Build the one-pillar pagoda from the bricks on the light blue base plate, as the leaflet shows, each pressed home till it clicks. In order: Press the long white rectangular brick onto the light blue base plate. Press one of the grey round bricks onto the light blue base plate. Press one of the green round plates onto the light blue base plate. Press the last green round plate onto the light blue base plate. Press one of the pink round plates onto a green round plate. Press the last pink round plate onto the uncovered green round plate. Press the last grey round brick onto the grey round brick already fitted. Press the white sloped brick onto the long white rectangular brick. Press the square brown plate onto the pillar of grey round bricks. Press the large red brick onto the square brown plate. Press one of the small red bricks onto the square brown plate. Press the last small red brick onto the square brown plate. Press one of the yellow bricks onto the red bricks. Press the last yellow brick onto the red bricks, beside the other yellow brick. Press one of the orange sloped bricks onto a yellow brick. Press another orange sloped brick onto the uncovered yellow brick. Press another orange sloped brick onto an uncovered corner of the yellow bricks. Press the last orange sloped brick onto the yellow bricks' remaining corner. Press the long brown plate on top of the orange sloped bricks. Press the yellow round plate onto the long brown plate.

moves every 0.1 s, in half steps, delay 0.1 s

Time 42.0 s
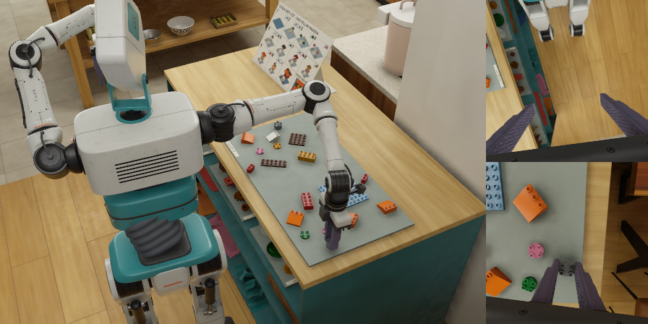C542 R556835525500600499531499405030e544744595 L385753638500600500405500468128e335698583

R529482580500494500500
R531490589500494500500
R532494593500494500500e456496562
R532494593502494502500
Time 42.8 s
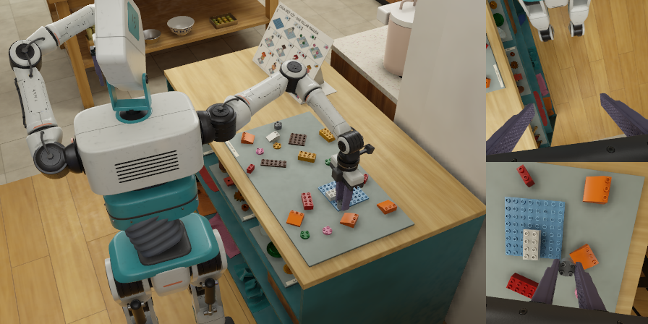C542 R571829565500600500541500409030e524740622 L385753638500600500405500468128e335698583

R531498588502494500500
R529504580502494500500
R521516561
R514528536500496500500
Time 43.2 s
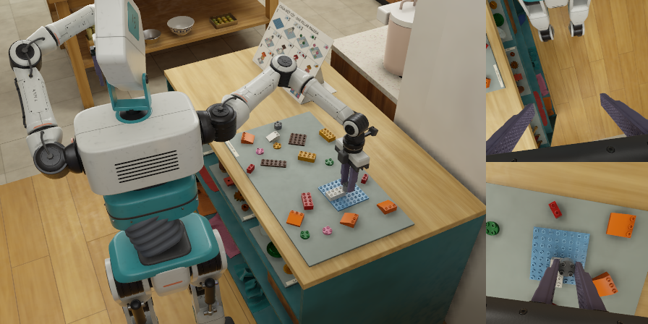C542 R577829582500600500544500410030e520740626 L385753638500600500405500468128e335698583

R508530517
R503524503
R500512500
hold
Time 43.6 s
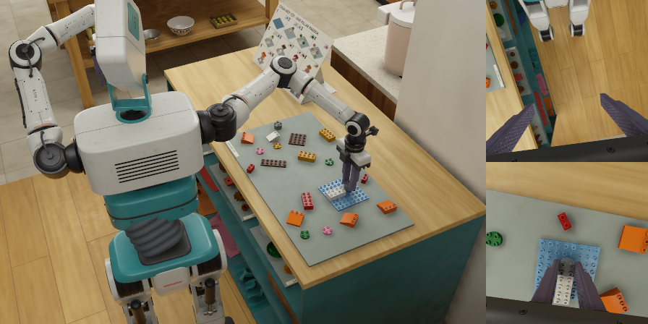C542 R578835587499600500546500411030e520741626 L385753638500600500405500468128e335698583

hold
hold
R497502497
R495504495
R497506497
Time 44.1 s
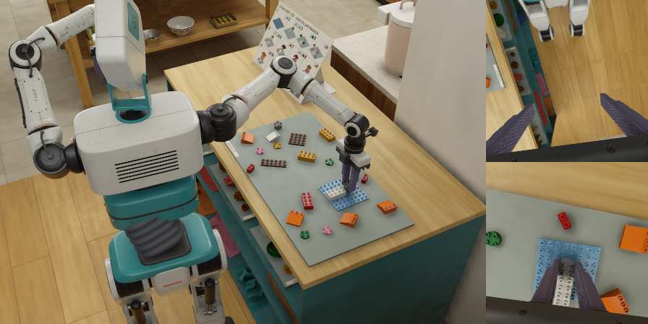C542 R578835587500600500546500411030e520741626 L385753638500600500405500468128e335698583

R500506498
R500508500
R498512500
R500514500
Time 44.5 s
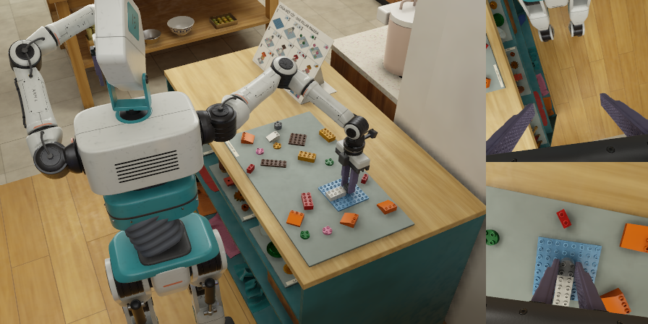C542 R578837586500600500546500411030e520741626 L385753638500600500405500468128e335698583

R500518502
hold
hold
hold
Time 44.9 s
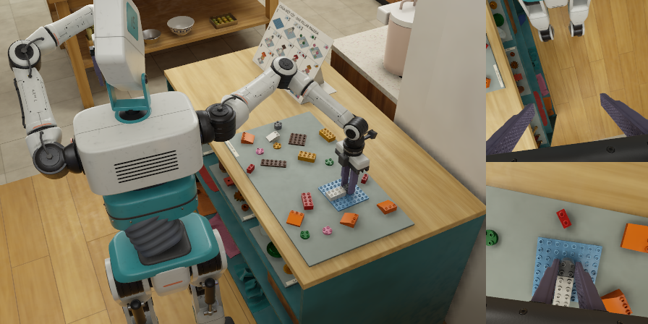C542 R578837586500600500546500411030e521741625 L385753638500600500405500468128e335698583

R498506500
R498502500500500500512
R500500500
hold
hold
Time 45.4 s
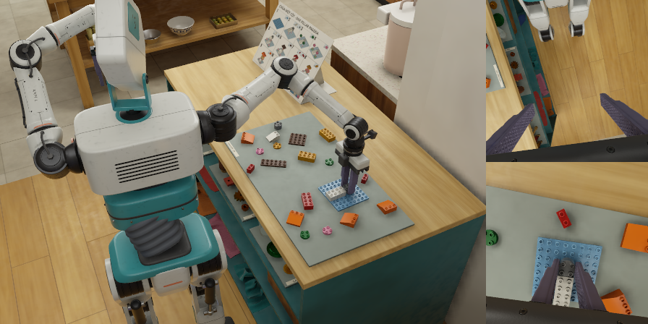C542 R578837586500600500546500411030e521741626 L385753638500600500405500468128e335698583

hold
hold
R498496502
R498480502
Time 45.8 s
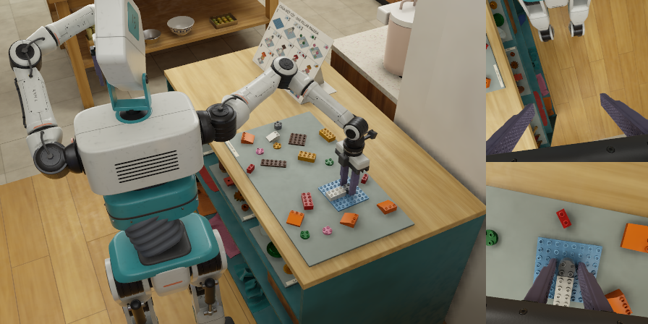C542 R578837586500600500546500411042e520741626 L385753638500600500405500468128e335698583

R498462509
R491456533500502500497
R480462561500504500500e450494533
R475482583500504500500
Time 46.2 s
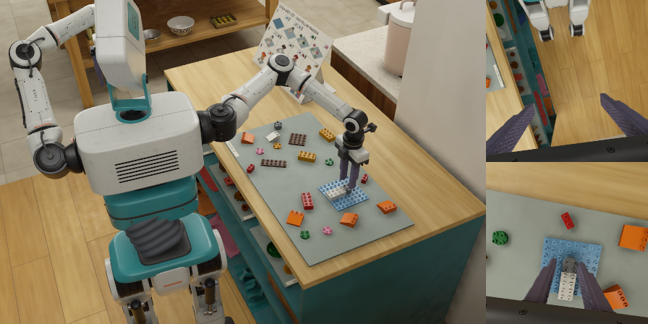C542 R576829591500600500545500411042e513739631 L385753638500600500405500468128e335698583

R473500594500506500500
R473510594
R474512587500504500500
R477510576500504502500
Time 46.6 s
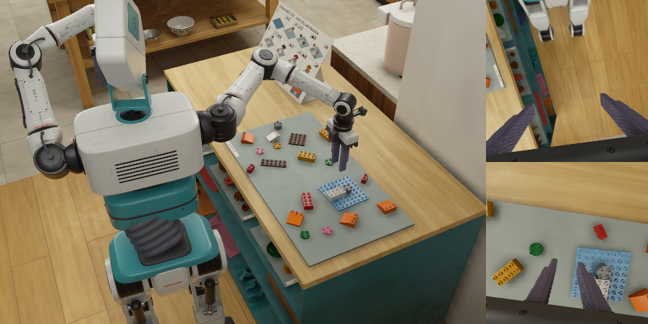C542 R570829612501600500542499409039e501739637 L385753638500600500405500468128e335698583

R483508563500504502500
R487506544
R492506528
R497502515502500500500
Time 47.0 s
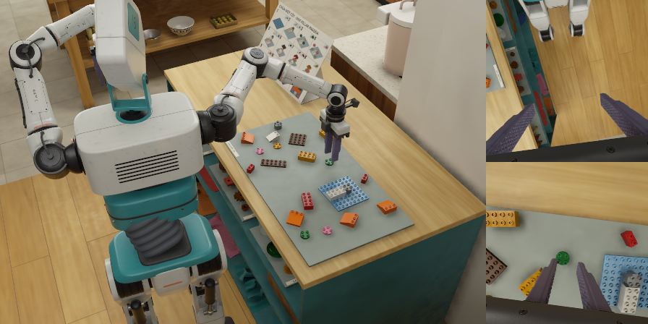C542 R567831623500600499539499408039e497740638 L385753638500600500405500468128e335698583

R498500502
hold
R500500500
R500502500
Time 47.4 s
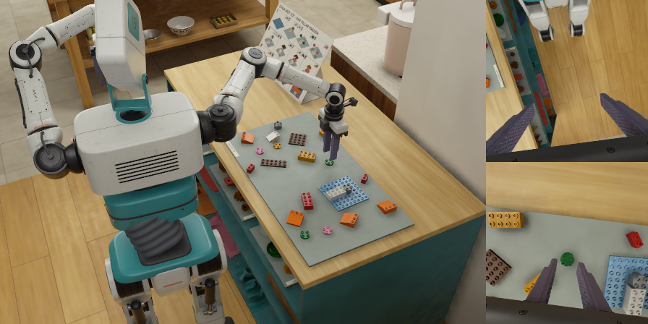C542 R566831625500600500539500408039e496740638 L385753638500600500405500468128e335698583

R502514500
R504526499
R502530500500502500500
R500528500
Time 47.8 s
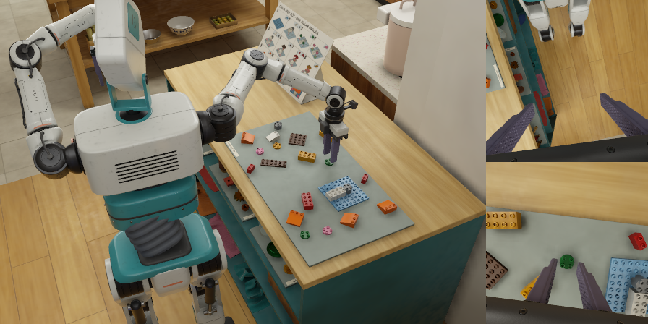C542 R566836625500600500539500408039e497742638 L385753638500600500405500468128e335698583

R500520502
R502514500
R500508500
hold
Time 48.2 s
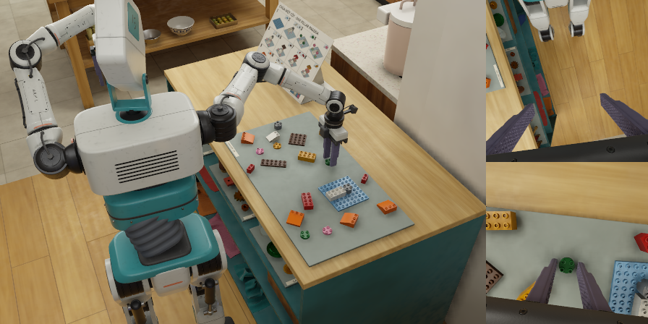C542 R567839625500600500539500408039e498743638 L385753638500600500405500468128e335698583

hold
R500500500500500500461
hold
hold
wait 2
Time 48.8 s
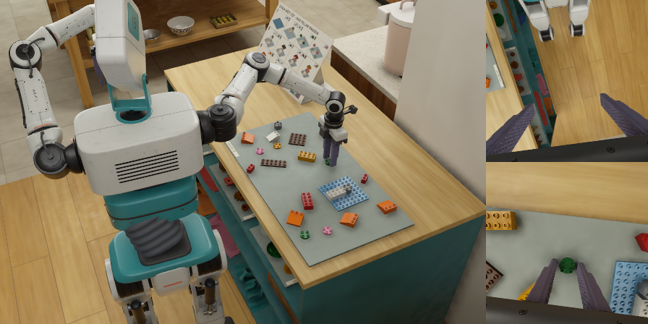C542 R567839625500600500539500408031e498743638 L385753638500600500405500468128e335698583

hold
R500498498
R499490488
R497480476
R492478455500498500500
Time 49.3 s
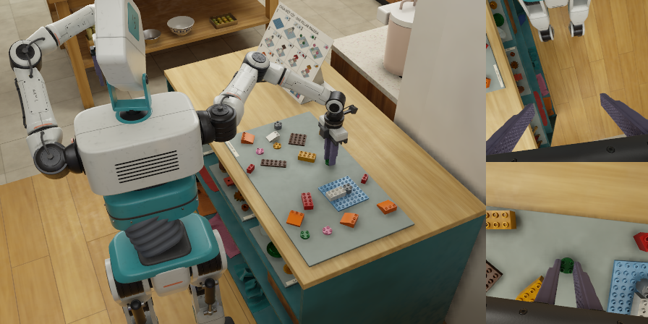C542 R566838623500600500539500408024e498742638 L385753638500600500405500468128e335698583

R490480433500494500500
R487480421500494500500
R488480413498494500500
R488484415498494500500
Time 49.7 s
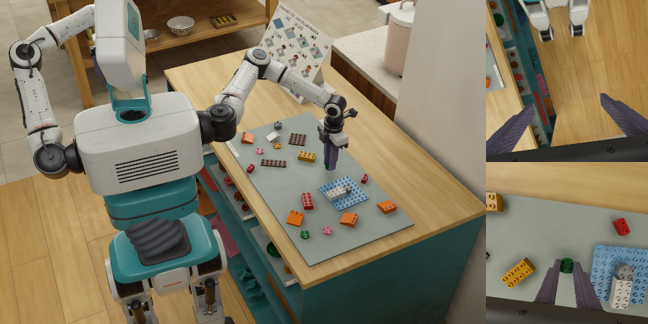C542 R564833608501600501542500409024e501738637 L385753638500600500405500468128e335698583

R488490423498494500500
R490504441
R494516462
R498522480
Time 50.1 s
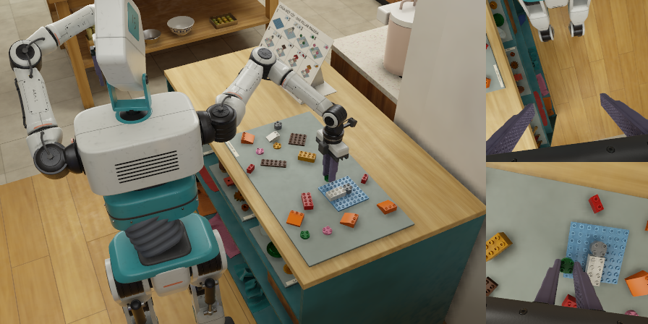C542 R562832593500600500545500411024e506738635 L385753638500600500405500468128e335698583

R501522494500498500500
R500512500
hold
R500500500
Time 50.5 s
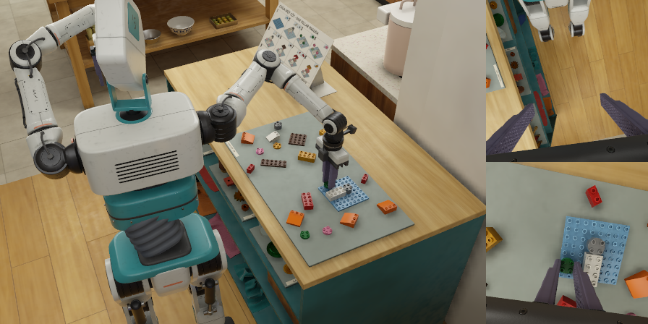C542 R561836591500600500546500411024e507739634 L385753638500600500405500468128e335698583

hold
hold
R500504500
R500508500
R502510500
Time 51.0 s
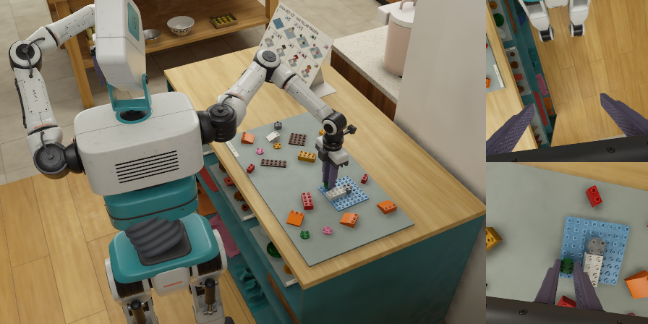C542 R561836591500600500546500411024e507739634 L385753638500600500405500468128e335698583

R502512500
R500516500
R500518500
R500514500
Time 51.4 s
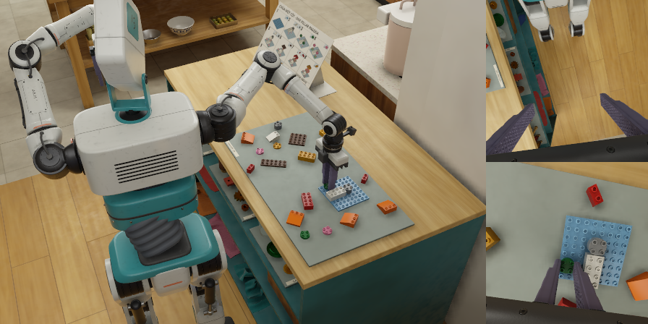C542 R562838591501600500546500411024e508740634 L385753638500600500405500468128e335698583

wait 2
R500508500
R500502500500500500511
R500500500
hold
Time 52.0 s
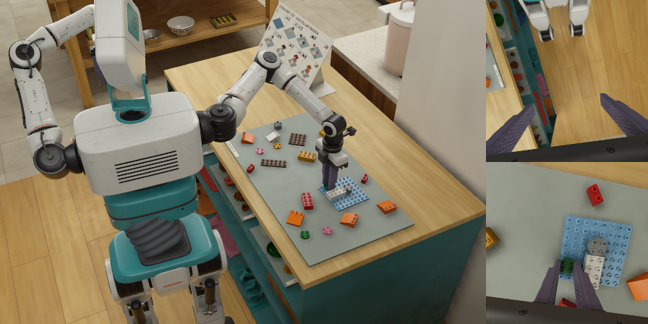C542 R562838591501600500546500411024e507740634 L385754638500600500405500468128e335698583

hold
hold
hold
R500496500
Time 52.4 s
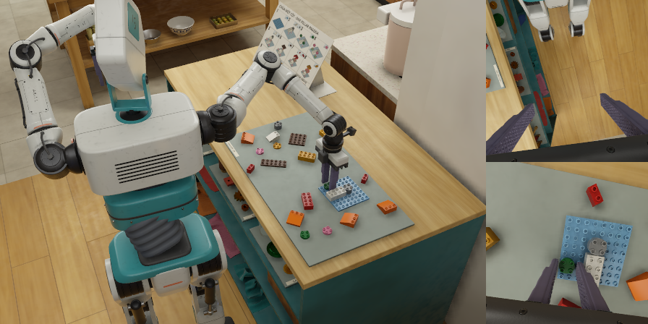C542 R562838591501600500546500411035e507740634 L385753638500600500405500468128e335698583

R500480500
R497464497500500502504
R488454474500506502500
R477456450500512500500
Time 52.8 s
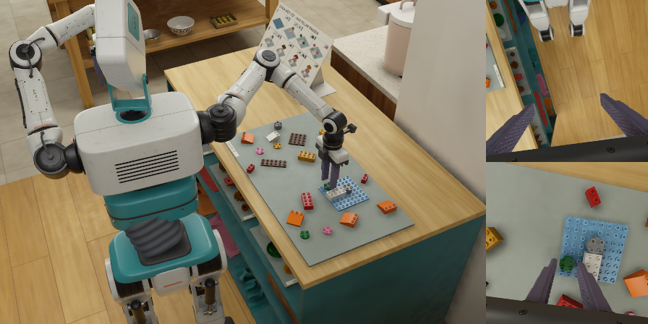C542 R561833591500600500546500411039e507738634 L385753638500600500405500468128e335698583

R466474427500516500500
R461494414500518500500e533508483
R461506410500520500500
R461510410498520500500
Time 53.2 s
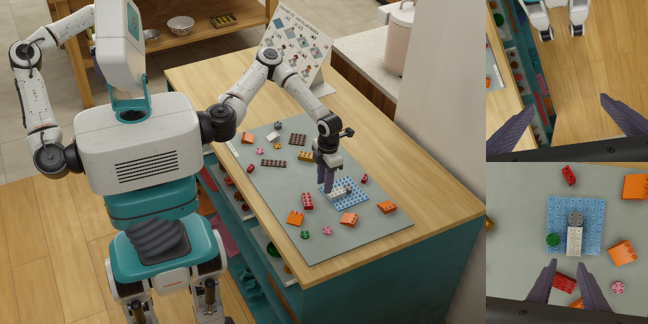C542 R554827573501600501534500406039e513738631 L385753638500600500405500468128e335698583

R458508409498520502500
R458508409498520502500
R461508412500518500500
R465508420500518500500
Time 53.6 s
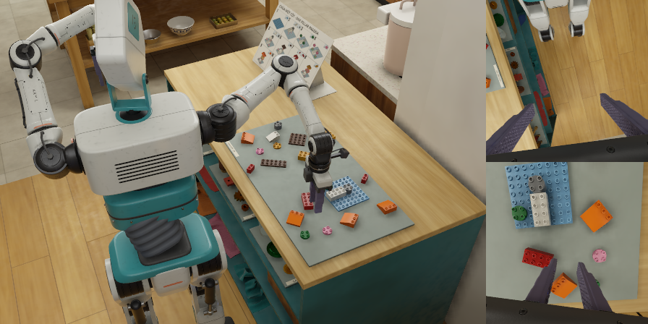C542 R544830553500600500519500402039e527740620 L385753638500600500405500468128e335698583

R469506433498514500500
R474504446498512500500
R482504461498510500500
R488504474
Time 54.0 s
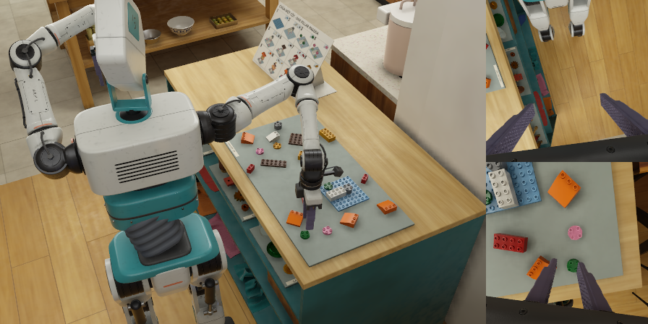C542 R538831540500600500509500400039e534742612 L385753638500600500405500468128e335698583

R495502487500502500500
hold
hold
hold
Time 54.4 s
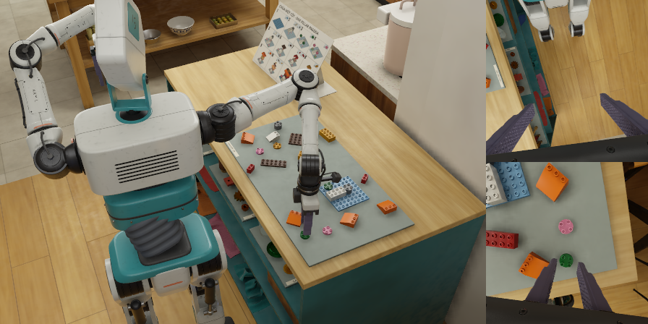C542 R537831537500600500506500400039e537742609 L385753638500600500405500468128e335698583

R500514502
R500526502
R500530502
R498528500
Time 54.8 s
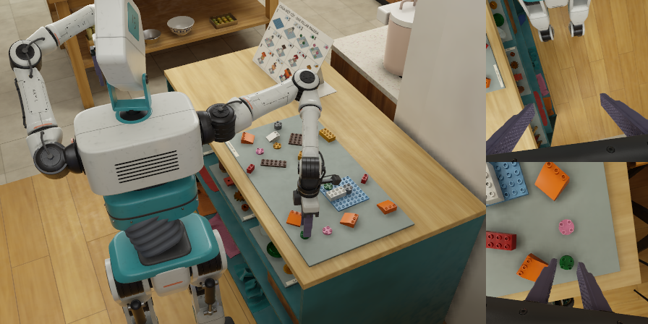C542 R537835537500600500506500400039e537742608 L385753638500600500405500468128e335698583

R498522500
R500514502
R500506500
R500502500
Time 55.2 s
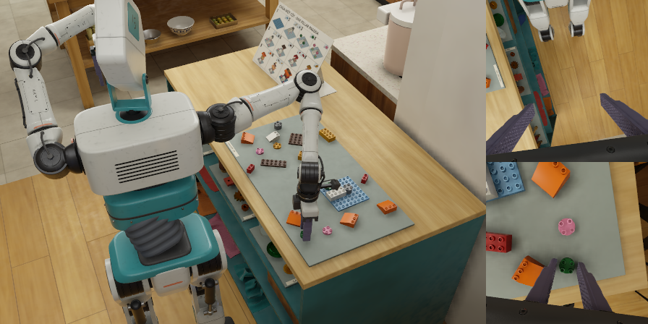C542 R537839537500600500506500400039e538743606 L385753638500600500405500468128e335698583

hold
R500500500500500500461
hold
hold
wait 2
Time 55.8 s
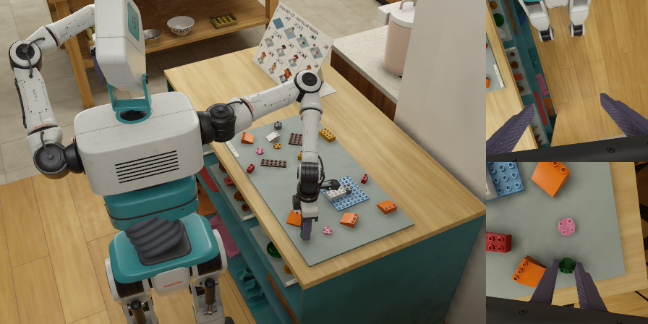C542 R537839537500600500506500400025e538743606 L385753638500600500405500468128e335698583

hold
R500498502
R506486507500498500500
R515474513500494500500
R531474530500488500500
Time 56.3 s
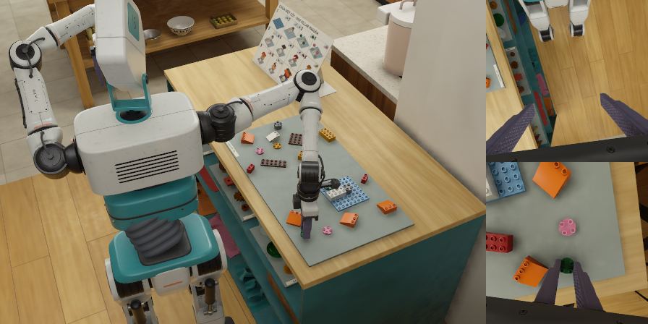C542 R538837538500600500508500400024e536742609 L385753638500600500405500468128e335698583

R549480547500482500500
R561484557500478500500
R567486564500476500500
R567488566500476500500
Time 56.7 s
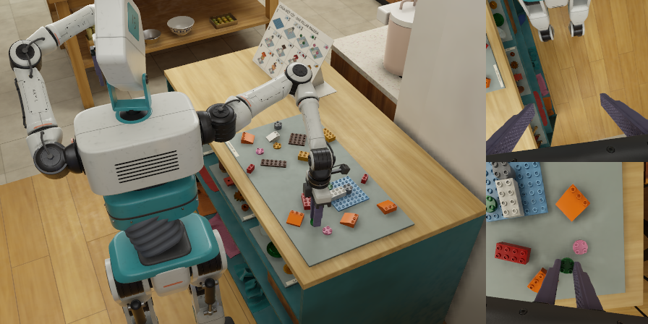C542 R549833549500600500522500402024e529740618 L385753638500600500405500468128e335698583

R567490566500476500500
R564492562502476500500e481504518
R559496555502480498500
R544510542502484498500
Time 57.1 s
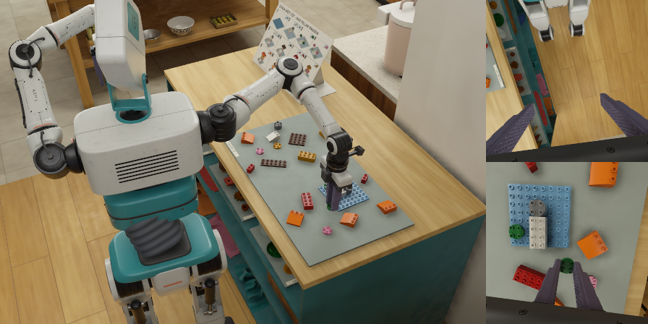C542 R562830561499600500538500407024e524740622 L385753638500600500405500468128e335698583

R528522527500490500500
R515524513500496500500
R505522503
R500512500
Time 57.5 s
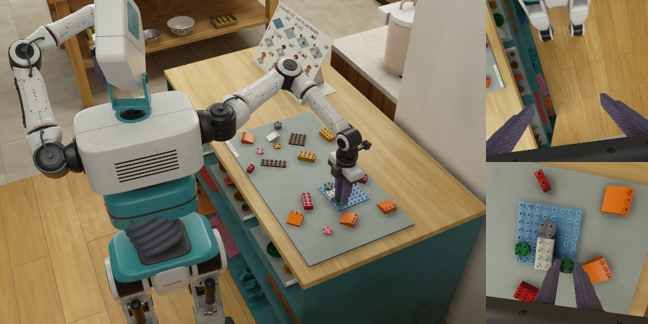C542 R569835568499600500545500411024e525741622 L385753638500600500405500468128e335698583

R498504500
hold
R500500500
hold
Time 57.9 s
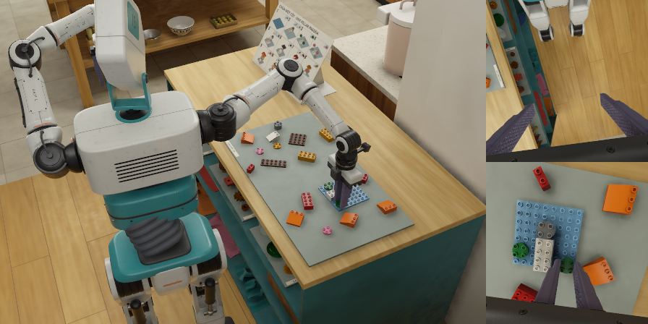C542 R569836568500600500545500411024e525741622 L385753638500600500405500468128e335698583

R500504500
R500508500
R502510498
R500512500
R500516500
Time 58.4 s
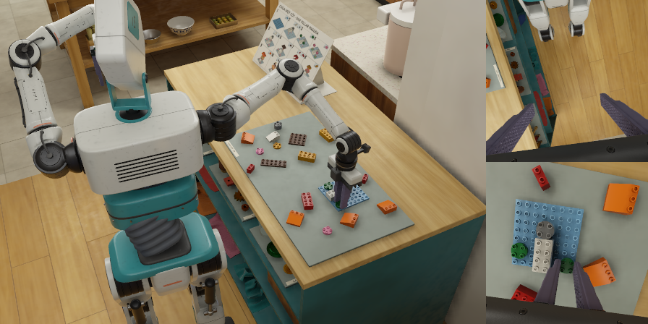C542 R569837568500600500545500411024e525741622 L385753638500600500405500468128e335698583

R500518500
hold
hold
hold
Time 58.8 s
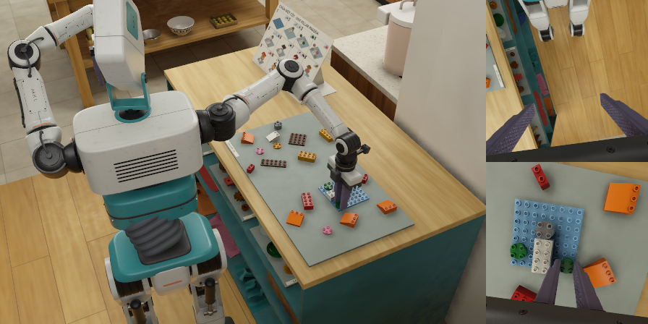C542 R569838568500600500545500411024e525741622 L385754638500600500405500468128e335698583

R500508500
R500502500500500500511
R500500500
hold
hold
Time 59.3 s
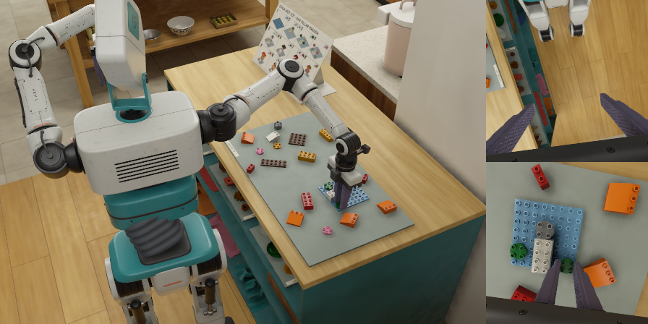C542 R569838568500600500545500411036e525741622 L385753638500600500405500468128e335698583

hold
hold
R500496500
R500478498
R496462493500500500504
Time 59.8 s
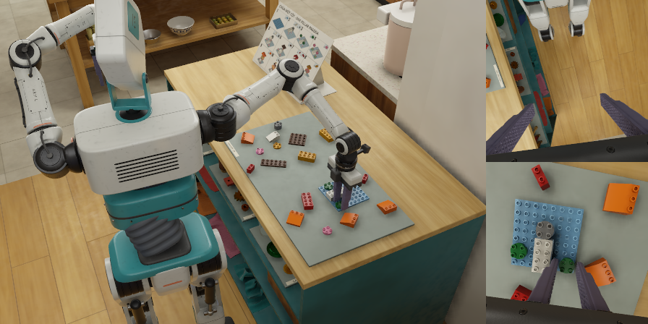C542 R569836568500600500545500411035e525741622 L385753638500600500405500468128e335698583

R483458467500498500500
R469464441
R461484422
R458504419
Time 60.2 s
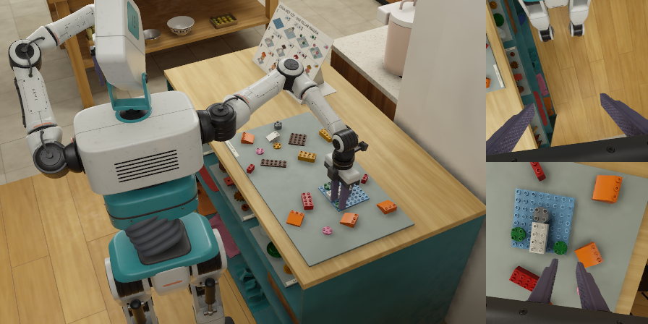C542 R563828556500600500546500411039e528740619 L385753638500600500405500468128e335698583

R462512428500498500500
R471512441
R479508457
R486506472
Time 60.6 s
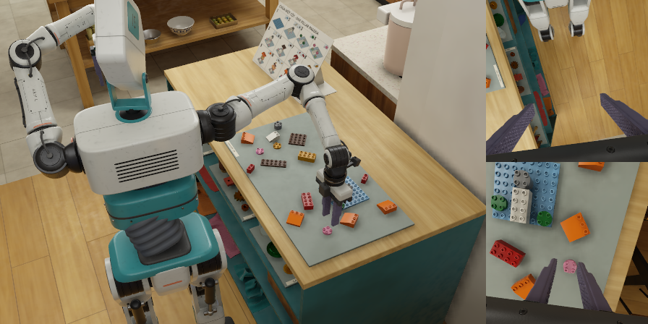C542 R556831543501600500547500412039e534741611 L385753638500600500405500468128e335698583

R491504488
hold
R500500500
hold
hold
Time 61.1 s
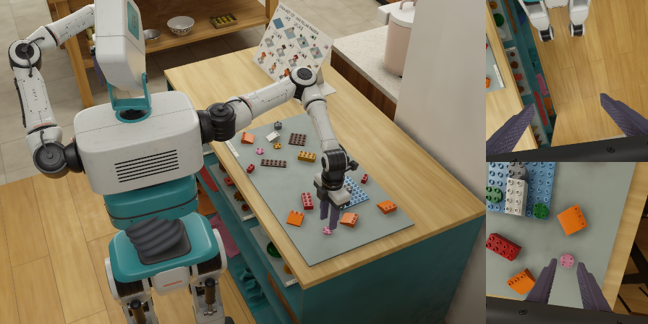C542 R555831541500600500547500412039e535742610 L385753638500600500405500468128e335698583

hold
R500512500
R500526500
R500530500
R500528500
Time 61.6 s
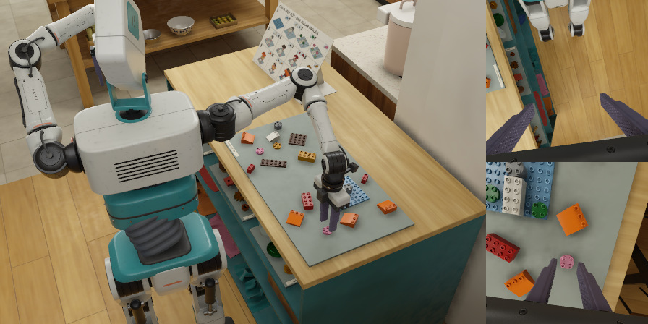C542 R555834541500600500547500412039e536742609 L385753638500600500405500468128e335698583

R502520500
R500514500
R500508500
hold
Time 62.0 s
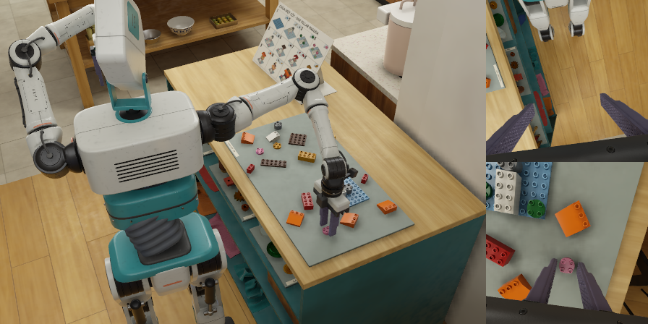C542 R555839541500600500547500412039e537742608 L385753638500600500405500468128e335698583

hold
R500500500500500502461
hold
hold
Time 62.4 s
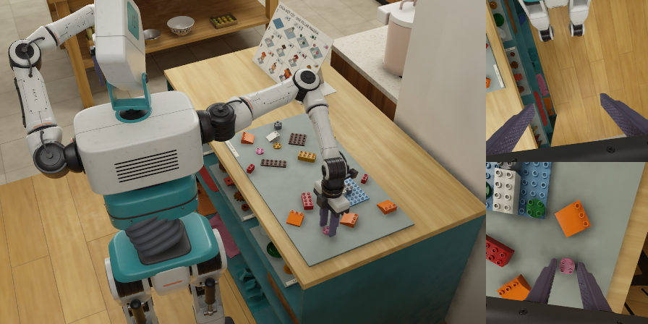C542 R555839541500600500547500412039e537742608 L385753638500600500405500468128e335698583

hold
hold
hold
R500498502
R501486514
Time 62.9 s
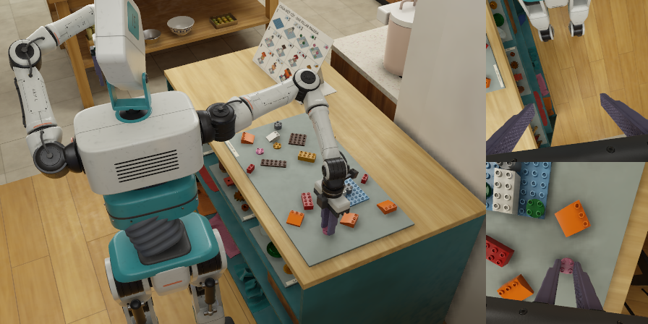C542 R556839541500600500547500412024e537742608 L385753638500600500405500468128e335698583

R502476530
R506472556
R509472580e446492563
R512472594500502500500
